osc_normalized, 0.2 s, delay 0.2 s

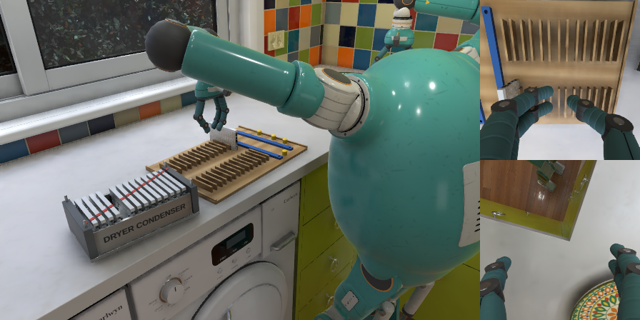R 311 -348 201, 1 1 -100, 84 54 1, 126, tips 0 -75 146, 12 74 147, -12 74 147. L 407 311 128, -1 1 -100, -23 97 1, 18, tips 0 18 145, 12 -17 147, -12 -17 147. Base. Camera -514 767 525, 77 -46 -45, -52 -85 -3

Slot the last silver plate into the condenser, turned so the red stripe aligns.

[0.000, 0.000, 0.000, 0.000, 0.000, 0.000, -1.00, 0.000, 0.000, 0.000, 0.000, 0.000, 0.000, 0.000, 0.000, 0.000, 0.147, -0.185, 0.002, 0.005, -0.013, 0.026, 0.73, 0.000, 0.000, 0.000, 0.000, 0.000, 0.000, 0.000, 0.000, 0.000, 0.000, 0.000, 0.000]
